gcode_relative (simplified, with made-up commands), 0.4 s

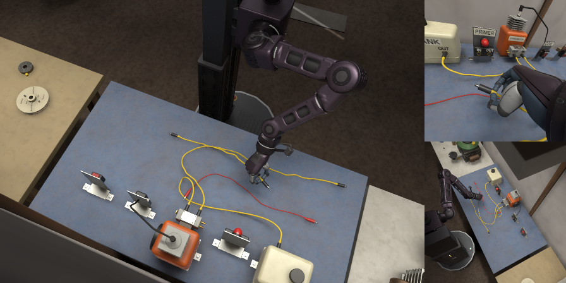R 238 -494 91, 40 -22 -89, -56 -83 -5, 0, tips 15 29 91, 16 45 92, 6 37 55, -8 35 49, -18 34 45. Base. Camera 204 -901 1197, -15 39 -91, 92 39 2

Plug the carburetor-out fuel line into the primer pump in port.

G91 G1 X3.1 Y-33.2 Z4.6 A5.3 B-2.5 C-14.7 S0.1
